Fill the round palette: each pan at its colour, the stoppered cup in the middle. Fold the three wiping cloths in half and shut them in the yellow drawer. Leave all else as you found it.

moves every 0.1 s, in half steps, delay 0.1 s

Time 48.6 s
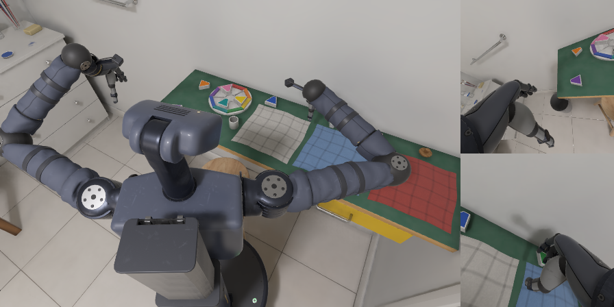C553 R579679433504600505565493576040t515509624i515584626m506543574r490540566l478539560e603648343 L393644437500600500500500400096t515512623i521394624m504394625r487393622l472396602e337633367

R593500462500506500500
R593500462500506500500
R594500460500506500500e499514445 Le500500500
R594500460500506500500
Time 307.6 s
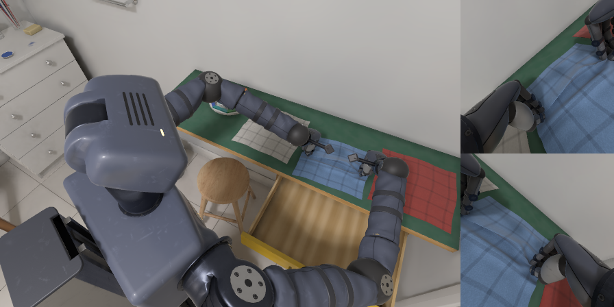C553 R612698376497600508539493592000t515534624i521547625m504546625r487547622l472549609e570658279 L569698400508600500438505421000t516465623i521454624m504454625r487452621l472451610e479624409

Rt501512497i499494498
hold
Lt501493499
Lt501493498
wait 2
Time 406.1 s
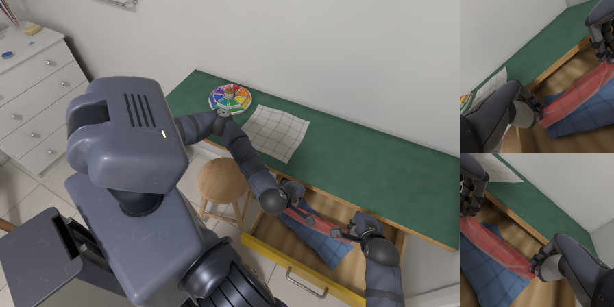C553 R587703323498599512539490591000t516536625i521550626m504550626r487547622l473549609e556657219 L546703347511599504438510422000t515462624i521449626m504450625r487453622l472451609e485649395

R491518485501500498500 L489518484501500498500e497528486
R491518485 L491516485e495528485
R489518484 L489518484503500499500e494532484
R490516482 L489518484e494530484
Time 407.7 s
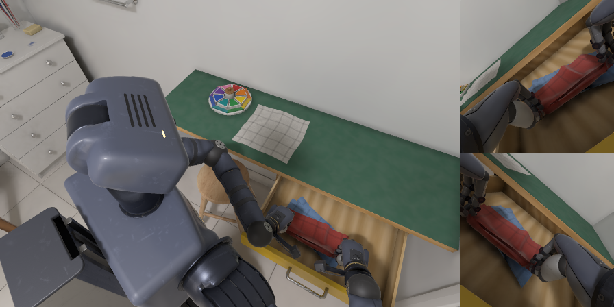C553 R579718309500599516539485591000t516536625i521550626m504550626r487547622l473549609e550648207 L538718333514599508439515422000t515462624i521449626m504450625r487453622l472451609e479673382

R489516484 L489516484e487524483
R490514482501500498500 L489514484e488522481
R491510485 L489510484e489520484
R493506489 L491506487e488518485
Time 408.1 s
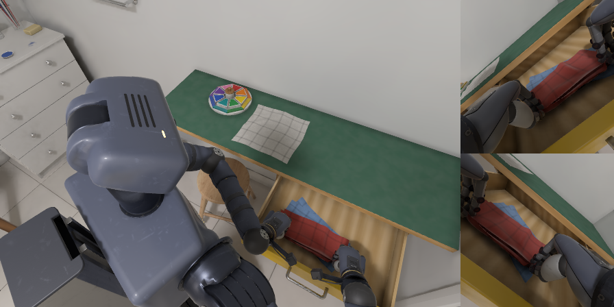C553 R577721305501599517539484591000t516536625i521550626m504550626r487547622l473549609e548646205 L536722330514599508439515423000t515462624i521449626m504450625r487453622l472451609e476678378

R495506492 L495506492e489516488
hold
R499502497 L498500499
hold
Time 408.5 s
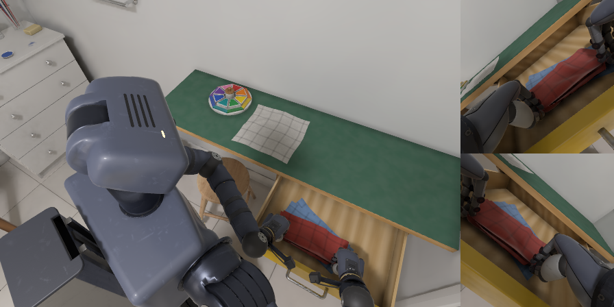C553 R576722304501599517539484591000t516536625i521550626m504550626r487547622l473549609e547645204 L535723328514599508439515423000t515462624i521449626m504450625r487453622l472451609e474681376

L500500500
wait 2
Rt500510497i500500499m500500498r500504500l498504501 Lt501494498i500502499m500498499r500495500l499495501
R500498500t500499499i500510501m500510499r500511500l498509501 Lt500503500i500492500m500490500r500490500l499490501e492510495
Rt499492499i500515500m500516500r500514500l499516501 Lt500510500i500486500m500487500r500479502l500482501
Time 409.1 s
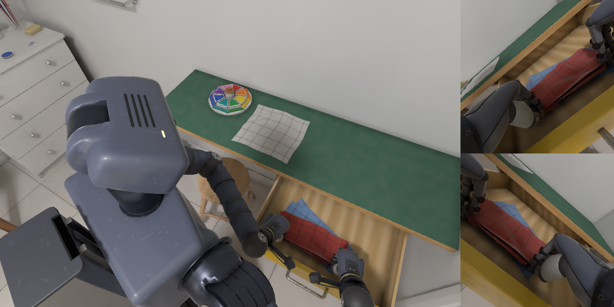C553 R576722304501599517539484591000t516536625i521551626m504551626r487550622l472552610e548645204 L535722328514599508439515423000t515462624i521448626m504448625r487451622l472448609e474681376

Rt499490500i500516500m500514500r500516500l500512500 L497500501t500512501i500486500m500487501r500485500l500487500
Rr500510500 Lt500508501i500492500l501493499
Rt500497500i500504499l501505499 Ll501496499
hold
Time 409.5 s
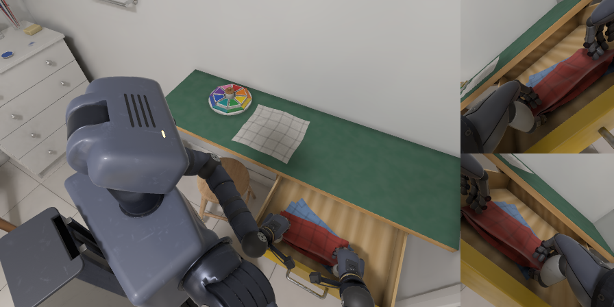C553 R576722304501599517539484591024t515527624i521567626m504566625r487567622l472565610e548644204 L535722328514599508439515423024t515473625i521434625m504434626r487434622l472433609e473682375

Lt500499500
R498498499 L501498498
R498496499 L499496497e493510493
R498496499 L498494499e488514490
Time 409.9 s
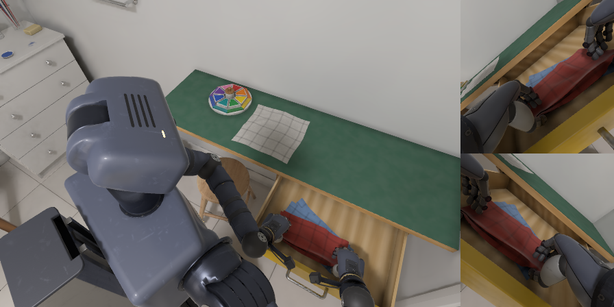C553 R576722303501599517539484591025t515527624i521566625m504567625r487567622l472569609e548644204 L535722328514599508439515423024t515473625i521434625m504434626r487434622l472431609e473682375

R498496499 L498496499e488512493
Le491510492
R500498500 L500498500
Le493506496
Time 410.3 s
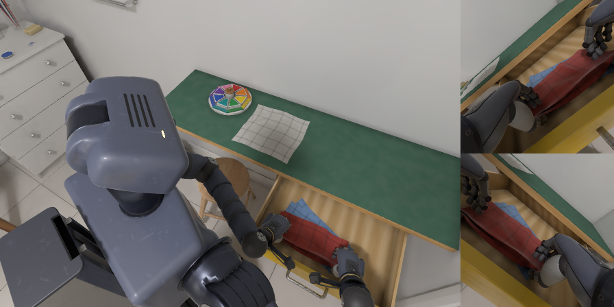C553 R576721303501599517539484591025t515527624i521566625m504567625r487567622l472569609e548643203 L535721328514599508439515423024t515472625i521434625m504434626r487434622l472431609e471685373

hold
hold
hold
Le505494503
Le515484510
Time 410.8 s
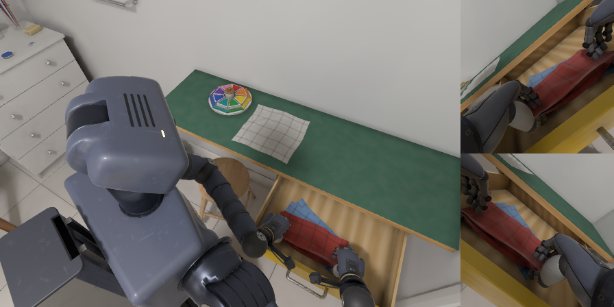C553 R576721303501599517539484591025t515527624i521566625m504567625r487567622l472569609e548643204 L535721328514599508439515423024t515472625i521434625m504434626r487434622l472431609e470685373

Le525476513
R500496500 L500496500
R500488500 L500486500
R499476502499500502500 L499474502
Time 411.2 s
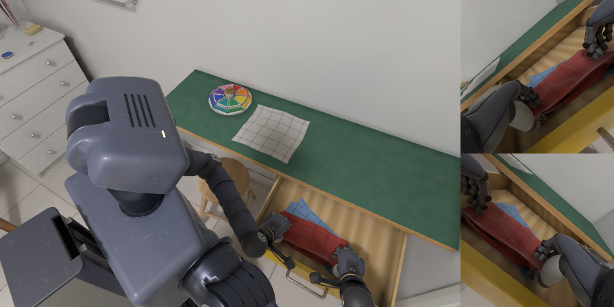C553 R576721303501599517539484591025t515527624i521566625m504567625r487567622l472569609e548643203 L535721328515599508439516423024t515472625i521434625m504434626r487434622l472431609e473682375

R501462503 L499464502e515482507
R501456503497500501500 L501460503499500502500e518480509
R501458506 L504458505497500501500e525468516
R502462508e513466506 L503460507497500501500e556420535
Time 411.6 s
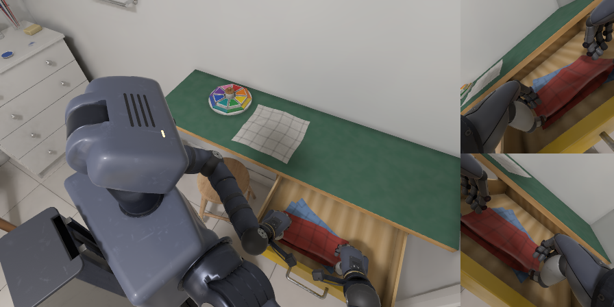C553 R576714304500599516539485591025t515527624i521566625m504567625r487567622l472569609e551635204 L535714328514599508439515423024t515472625i521434625m504434626r487434622l472431609e476679376

R502462515497500501500e508482505 L502460515498500503500e549418538
R503462521496500502500e511492509 L503460525e522448533
R506458528 L503462528498500503500e507466530
R505460529497500501500 L504462531498500503500e502470530
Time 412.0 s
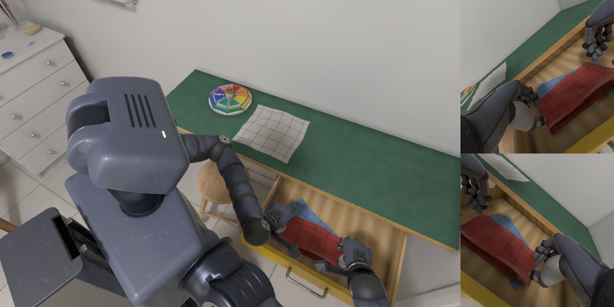C553 R576706307499599514539487591025t515527624i521566625m504567625r487567622l472569609e553630205 L536705331513599506438513422024t515472625i521434625m504434626r487434622l472431609e484666383

R504462531496500502500 L507462530496500502500e500474526
R504464531496500502500 L507462530496500502500e498474529
R506464532 L504464531e497476527
R506462532497500501500 L504464531498500503500e496476526
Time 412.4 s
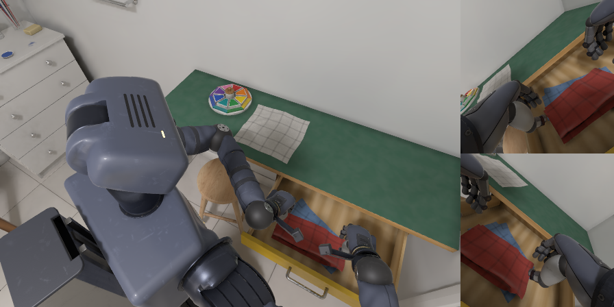C553 R577698312498599512540490591025t515527624i521566625m504567625r487567622l472569609e553640207 L536698337512599504438510422024t515472625i521434625m504434626r487434622l472431609e484660389

R503464528496500502500 L505466529e500466526
R503468525 L506468525499500502500e503460525
R504476519497500501500 L504476519497500501500e502462523
R503484514 L501484513e502470515
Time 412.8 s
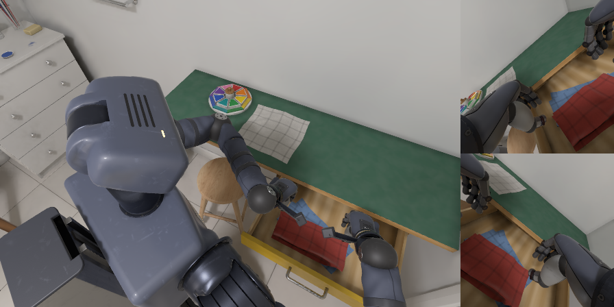C553 R578691318497599510540492591025t515527624i521566625m504567625r487567622l472569609e556649214 L537691343510599503438508422024t515472625i521434625m504434626r487434622l472431609e484653395

R500492507 L500492507e502480508
Le501492503
hold
hold
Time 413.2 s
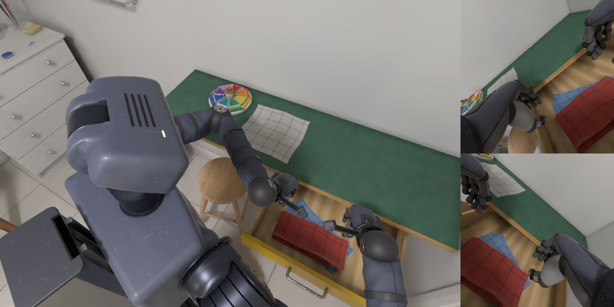C553 R579687321497600509540493592025t515527624i521566625m504567625r487567622l472569609e557651216 L538688345509600501438507422024t515472625i521434625m504434626r487434622l472431609e484648398

R497500512t500497500i500503500m500503500r500503500l500503500 L497500512t500503500i500498500m500498500r500497500l500498500e496484514
R495498527 L493498529499500502500i500497500m500497500l500497500e490468527
R489498547497500501500 L489498547e479452544
R485498561 L485498561498500503500l500499500e467454552
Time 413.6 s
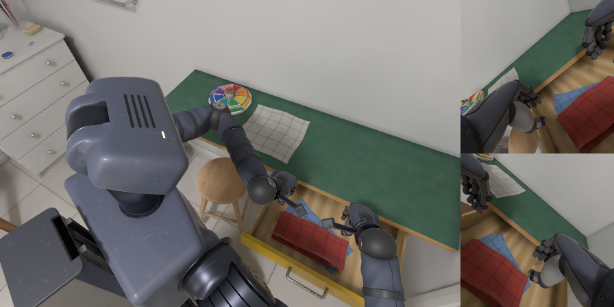C553 R578688322497600509540493592028t515526624i521568625m504568625r487569622l473570609e558654219 L538688347509600502438507422026t515474625i521432625m504432626r487432622l472430609e483645400

R482496569497500501500 L483498568e454474554
R484496570497500501500 L482498569496500502500e446488551
R484496570497500501500 L482496569e442490551
R482498569497500501500 L482496569497500501500e441490545
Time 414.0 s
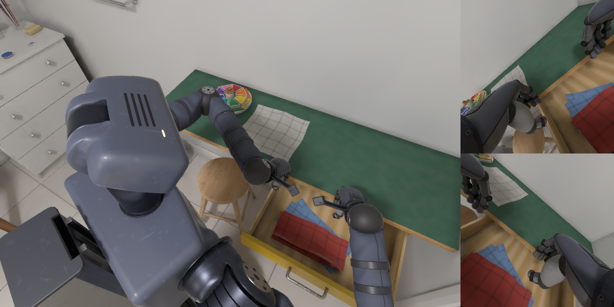C553 R575687335496600507540495592030t515524624i521569625m504569625r487570622l473572609e562665236 L534687360508600500438505422030t515475625i521431625m504431626r487431622l472428609e473638412

R482498569497500501500 L482498569499500502500e440488542
R483498568 L482498569498500503500e440488538
R483496568499500502500 L482498569e441488534
R482496569497500501500 L484496570497500501500e437488531
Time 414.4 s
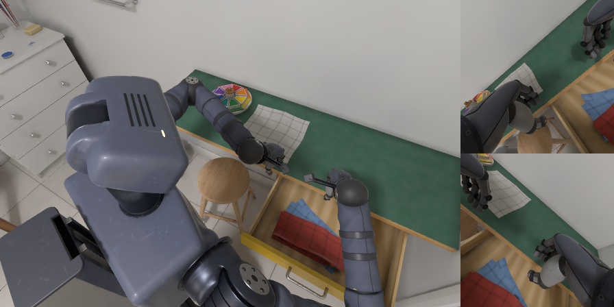C553 R571687352495600504540498592030t515524624i521569625m504570625r487570622l473572609e564670254 L530687377506600498438502422030t515475625i521431625m504431626r487431622l472428609e460636421

R482496569497500501500 L483496568497500501500e435498528
R482498569497500501500 L482498569496500502500e437504521
R483498568 L482498569
R485498569499500502500 L484498570499500502500
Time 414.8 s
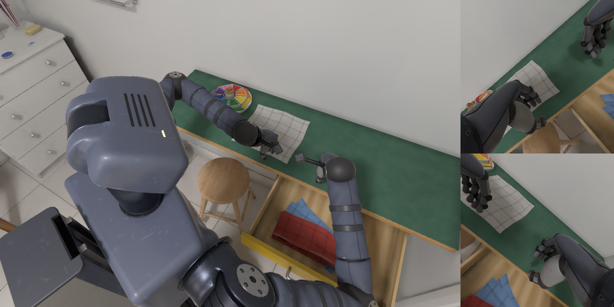C553 R567686367494600502540501592030t515524624i521569625m504570625r487570622l473572609e564671271 L526686392505600496438499422030t515475625i521431625m504431626r487431622l472428609e447635427

R485496569497500501500 L483498568499500502500
R482496569497500501500 L483498568499500502500
R482498569 L482498569497500501500
R483498568499500502500 L484498570496500502500
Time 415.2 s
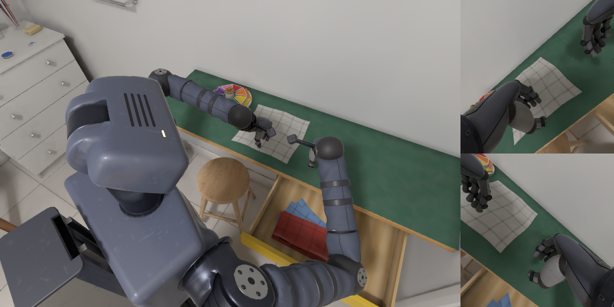C553 R564686382493600500540503592030t515524624i521569625m504570625r487570622l473572609e562669287 L522686406503600495438498422030t515475625i521431625m504431626r487431622l472428609e435634430

R485502569497500501500 L485502569e461484506
R487506570497500501500 L487504570498500503500e467490503
R489510569497500501500 L489510569496498502500e473494502
R490514567497500501500 L492516568496498502500e478500501
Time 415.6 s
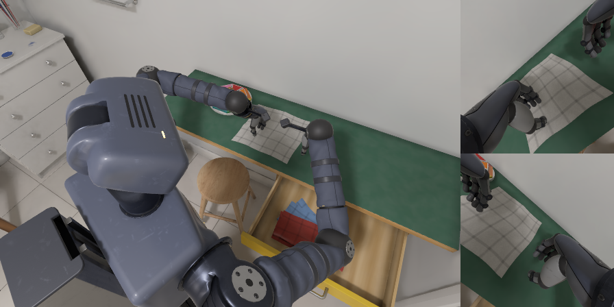C553 R561686395492600498540505592030t515524624i521569625m504570625r487570622l473572609e558666301 L519686420502600493438495422030t515475625i521431625m504431626r487431622l472428609e426632431

R493522567496500502500 L495520568496500502500e488504500
R496522566496500502500 L496524566496500502500
R498524560496500502500 L499524561496500502500
R497522553497500501500e474466548 L499522554496500502500
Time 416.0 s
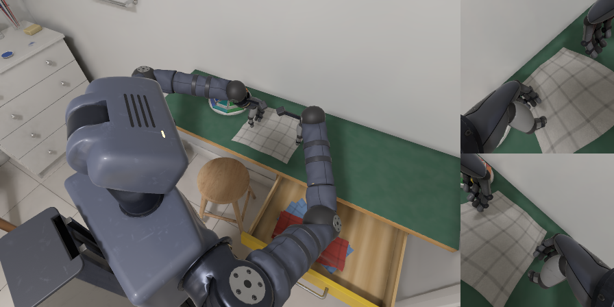C553 R559690412490599494539510591030t515524624i521569625m504570625r487570622l473572609e551660315 L518691436499599489438491422030t515475625i521431625m504431626r487431622l472428609e422632431

R497518538497500501500e485466535 L499516539
R500510526e491474522 L498510525499500502500
L501504510
R501500503
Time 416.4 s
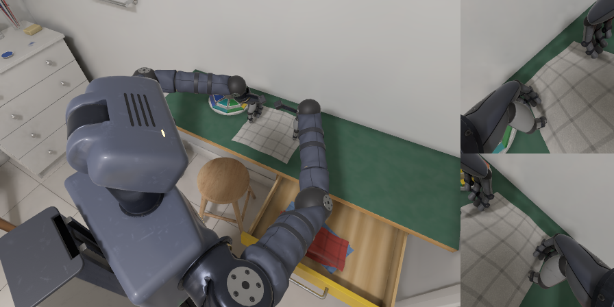C553 R558694421489599491539513591030t515524624i521569625m504570625r487570622l473572609e547654323 L517694445497599486438488422030t515475625i521431625m504431626r487431622l472428609e422633431

L500500500
hold
hold
R500504500 L500504500
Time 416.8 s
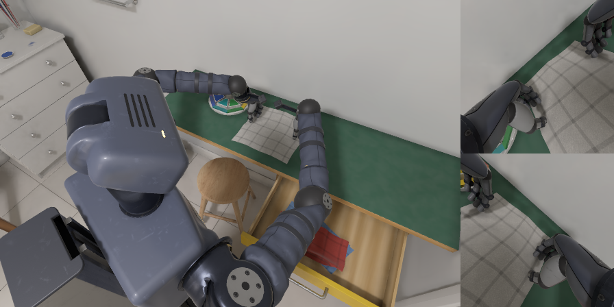C553 R558694421489599491539512591030t515524624i521569625m504570625r487570622l473572609e547653324 L517695446497599486438488422030t515475625i521431625m504431626r487431622l472428609e423633431

R500510500e503498499 L503508499
R500514500e506494499 L503512499
R502514501500502500500e506494499 L502514501
R502514501e503496499 L501512503
